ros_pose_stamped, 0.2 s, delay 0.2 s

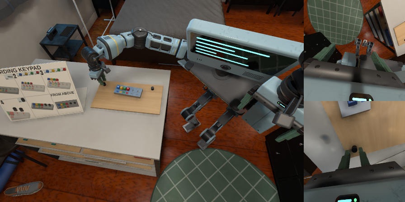R 627 -471 46, 0 0 -100, 74 67 0, 27. L 355 248 373, 0 0 -100, 0 -100 0, 110. Base. Camera 693 236 766, -27 -47 -84, -83 56 -4
right_pose: {position: {x: 0.6269, y: -0.4708, z: 0.0458}, orientation: {x: 0.406, y: 0.914, z: -0.002, w: 0.000}}
right_gripper: {position: 0.0273}
left_pose: {position: {x: 0.3548, y: 0.2479, z: 0.3729}, orientation: {x: 1.000, y: 0.000, z: 0.000, w: 0.000}}
left_gripper: {position: 0.1100}
base: {forward: 0.0000, left: 0.0000, turn_left: 0.000}

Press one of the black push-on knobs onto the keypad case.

right_pose: {position: {x: 0.6276, y: -0.4705, z: 0.0298}, orientation: {x: 0.402, y: 0.915, z: -0.002, w: 0.000}}
left_pose: {position: {x: 0.3546, y: 0.2480, z: 0.3728}, orientation: {x: 1.000, y: 0.000, z: 0.000, w: 0.000}}
base: {forward: 0.0001, left: 0.0001, turn_left: 0.000}
